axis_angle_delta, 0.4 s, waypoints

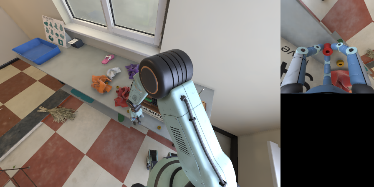R 304 288 23, 0 -1 -100, 9 100 -1, 24, tips 0 -19 146, 18 10 146, -17 11 147. Base. Camera 42 220 774, 54 8 -84, 14 -99 0

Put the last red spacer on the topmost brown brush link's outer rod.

position: -3.2 -6.5 11.7; rotation: 0.00 -0.04 -1.00 3.8; gripper: 0.9; thumb: 0.0 0.6 -0.2; index: -0.7 -0.4 -0.3; middle: 0.8 -0.5 -0.3
